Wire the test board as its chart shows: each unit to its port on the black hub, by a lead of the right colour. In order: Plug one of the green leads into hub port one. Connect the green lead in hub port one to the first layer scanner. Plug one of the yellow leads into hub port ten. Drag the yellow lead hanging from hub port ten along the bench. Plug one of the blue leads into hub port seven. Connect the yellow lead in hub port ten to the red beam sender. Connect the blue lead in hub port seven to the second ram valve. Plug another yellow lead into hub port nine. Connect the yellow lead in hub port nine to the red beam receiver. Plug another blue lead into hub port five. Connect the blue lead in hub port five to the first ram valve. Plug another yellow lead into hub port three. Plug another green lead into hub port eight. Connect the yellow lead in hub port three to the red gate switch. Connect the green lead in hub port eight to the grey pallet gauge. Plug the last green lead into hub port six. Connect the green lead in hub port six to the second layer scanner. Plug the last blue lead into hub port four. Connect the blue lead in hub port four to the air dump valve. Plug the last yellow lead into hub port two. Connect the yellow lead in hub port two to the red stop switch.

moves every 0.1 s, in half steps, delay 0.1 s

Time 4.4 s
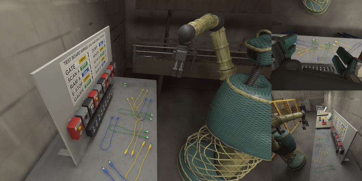C536 R567596436499600500467500406112e647538526

hold
B501500503
B502500511
B503500522
R500500496 B505500534
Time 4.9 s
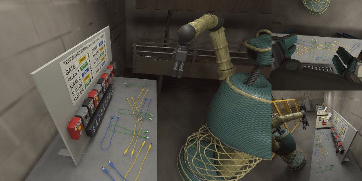C536 R566596432499600500470500405112e643538524

R500500496 B508500544
B509500552
R498502498 B510501560
B512501567
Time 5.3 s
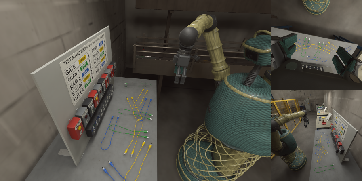C536 R564596411499600500486500401112e625538514

B512501571
B513501575
B513501577
B513501577
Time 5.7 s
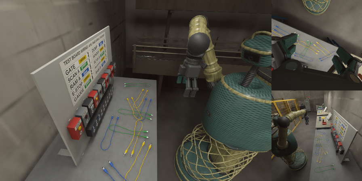C536 R567596381499600500509500400112e603538496

R502500498 B513501575
B513501572
B512501567
B510501561
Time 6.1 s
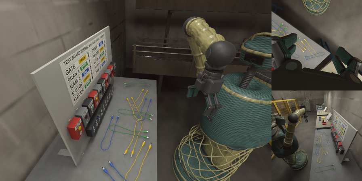C536 R576596354500600500530500405112e586538474

B509501553
R500498502 B508501544
B506500534
B504500523
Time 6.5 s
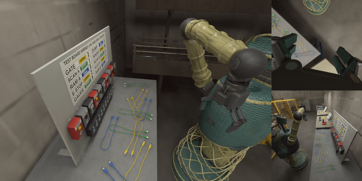C536 R584596338500600500543500410112e578538458

B502500513
R500500502
hold
hold
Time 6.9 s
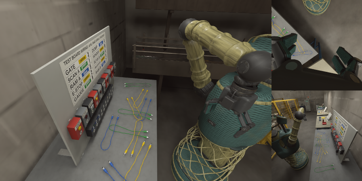C536 R586596336500600500546500411112e576538456

R500500500
hold
hold
R493508513500500500460
R484518530500500500460
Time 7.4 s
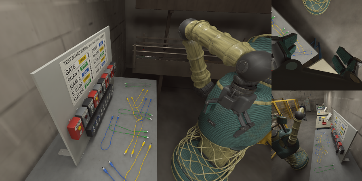C536 R586597337500600500546500411112e576538457

R468532552500500500460
R458548568500496500460e462518567
R453560578500484500460e447532575
R450566583500468500473e439542580
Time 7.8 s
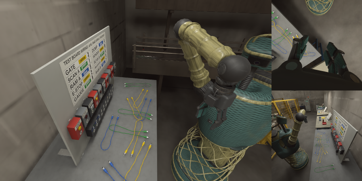C536 R577607351499600499550500414048e568542471

R453562578500452500500e435552578
R457560574500442502500e434560572
R458558568498436502500e436564570
R460556565498432500500e438568568
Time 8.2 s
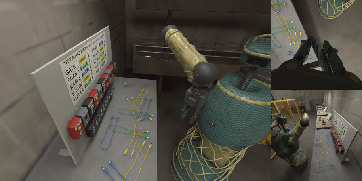C536 R567621367499600498582500442033e553555488

R462556567500432500500e444572567
R462556565500432502500e450576567
R462556565498432500500e456578568
R460556565498432500500e460580571
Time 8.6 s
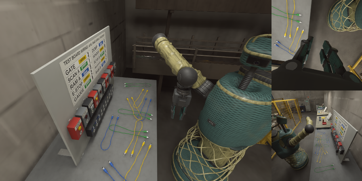C536 R558633382500600496600500491033e542572503

R460556565498432500500e468580568
R462556565500432500500e474580568
R462556567500432500500e482580569
R462556567498432500500e488580568
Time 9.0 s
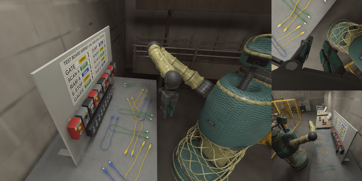C536 R548646397502600495590500543033e536591519

R460554567500432500500
R460554567500432498500
R458556570500434498500
R457560574500440500500e513572571
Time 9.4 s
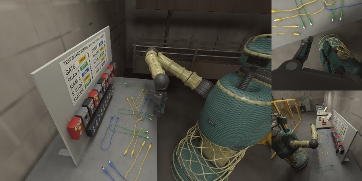C536 R539659413505600496557500582033e536607535

R453562580500454500500e519576572
R450564585500470500500
R451560580500484500500
R458554570
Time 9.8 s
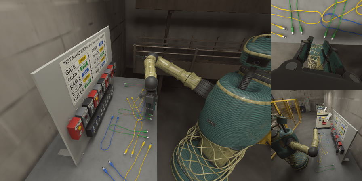C536 R528673431507600497534500594033e542622551

R471544546
R485534524
R493518509
hold
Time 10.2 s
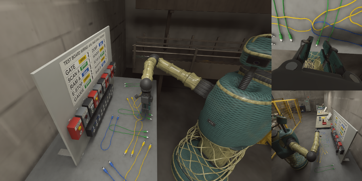C536 R523681438507600497534500594033e545627557

hold
R502498498
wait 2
R502498498
R502498496
hold
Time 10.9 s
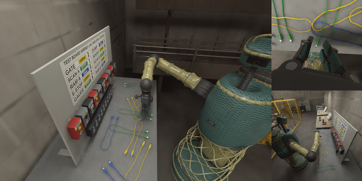C536 R524680438507600498534500594033e545627556

hold
hold
R514506498500500502490
R530514496500500504500
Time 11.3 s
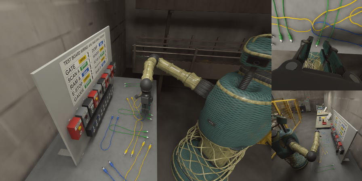C536 R525681437506600498534500594033e545627556

R546532494503502508500
R552550494505502509500e494512497
R541566493503500506500e491520495
R526574497500500502500e494522497
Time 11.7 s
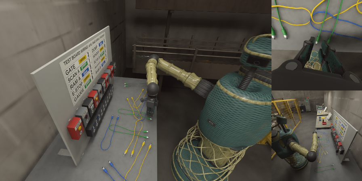C536 R534692436500600500535500594023e544629556

R512562499e496516500
R504542500e496516497
R502526500e498510500
R502518500e500504502
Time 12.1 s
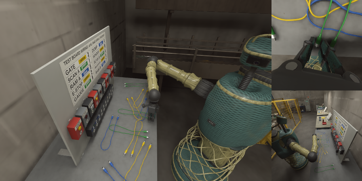C536 R536702436500600500535500594023e543632555

Re500504500
hold
R500502500500500500477
hold
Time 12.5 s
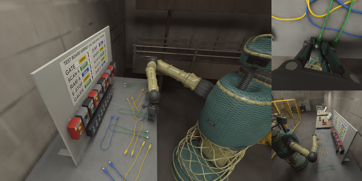C536 R536703436500600500535500594023e543633556

hold
hold
hold
hold
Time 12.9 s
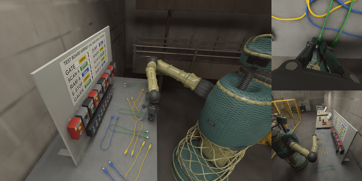C536 R536703436500600500535500594012e543633556

hold
hold
hold
R499496490500506500500
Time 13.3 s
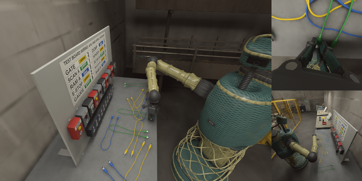C536 R536703436500600500535500594012e543633556

R496492480500514500500
R495492478500532500500
R498496482500552500500
R498498484500560500500
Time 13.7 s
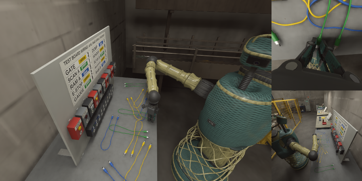C536 R535702432500600500557500582012e540630552

R498498482500562500500e488494483
R498498482500564502500e488496483
R496498484500564502500e490492483
R496500484500562500500e490492485
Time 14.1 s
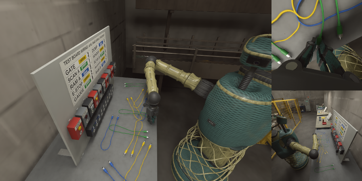C536 R534702429499600500589501546012e538629548

R498500484500562500500e490492483
R498500484500562500500e490492483
R498500482500558500500e488496481
R498504480500540500500
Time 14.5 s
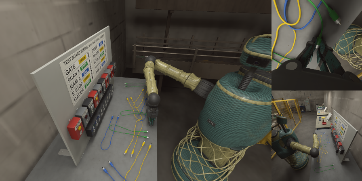C536 R533702425500600500600500501012e535627544

R496510480500520500513
R498506486500508500500
R500500496
R500502500
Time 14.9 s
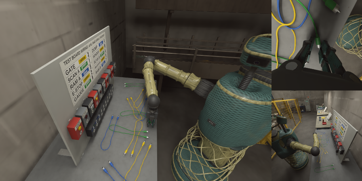C536 R533703422500600500600500491025e534626541

hold
hold
hold
hold
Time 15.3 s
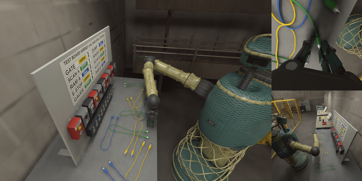C536 R533703422500600500600500491025e534626541

R502484502500500500508
R505464505
R518440514498500500500
R531420524496500500540e531492543
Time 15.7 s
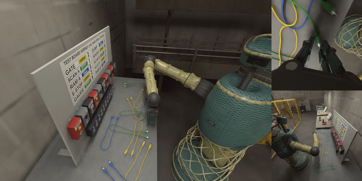C536 R535696424500600499600500491026e536624544

R528410533494500501540
R512414537492500499540
R484440534494498499537
R463472527
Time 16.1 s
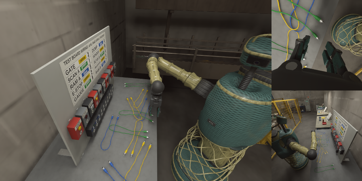C536 R537678432499600493600500491066e545624555

R462502517500500500500
R475520507
R490516501
hold
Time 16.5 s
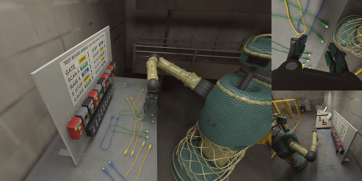C536 R531680434499600493600500491067e546626557

hold
hold
R500500500
hold
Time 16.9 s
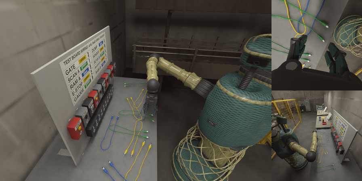C536 R531680434499600493600500491067e546626557

hold
hold
hold
R500508500500494500466
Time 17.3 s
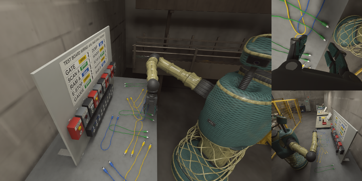C536 R531680434499600493600500491067e546626557

R500516502500486500500
R500518502500472500500
R500516502500456500500
R498516504500442500500e498520504
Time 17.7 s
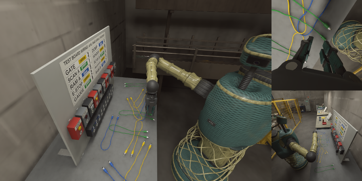C536 R531684435501600493599500513033e546627558

R499516508500434500500e501520506
R499518508500432500500
R498516504500432500500
R500516502500440500500
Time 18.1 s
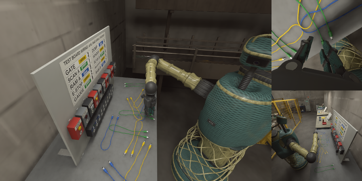C536 R530688436504600495580500560033e546630558

R502516502500450500500
R502518502500468500500
R500518500500484500500
R500512498500492500500
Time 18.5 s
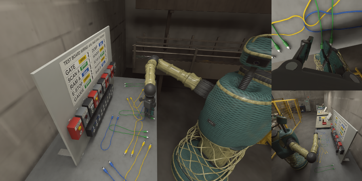C536 R530692437505600496561500579033e545631558

hold
hold
R502498500
hold
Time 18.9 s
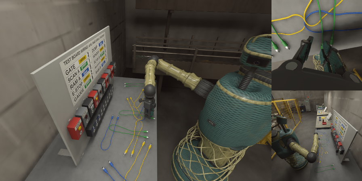C536 R530693437505600496560500580033e545631558

hold
hold
hold
hold
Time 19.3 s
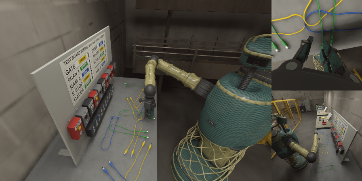C536 R530693437505600496560500580033e545631558

hold
R500482498500500500534
R498460496
R498430496e500486496
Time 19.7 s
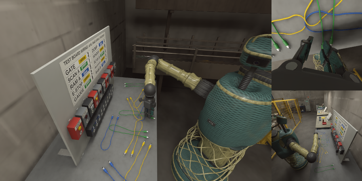C536 R530688436505600496560500580049e546629557

R497406494
R495398495
R497402492
R497424494
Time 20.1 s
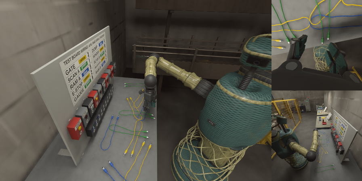C536 R529667435505600495560501580067e546623556

R498450496
R498476498
hold
R502500498
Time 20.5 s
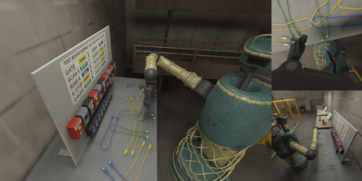C536 R529660435505600496560500580067e546620555

hold
hold
hold
hold
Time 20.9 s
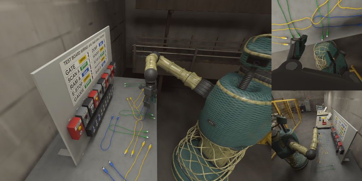C536 R529660435505600496560500580067e546620555

R505508507500500500466
R510518515500496500460
R511534521500486500460e511528523
R511552521500474500478e509538521
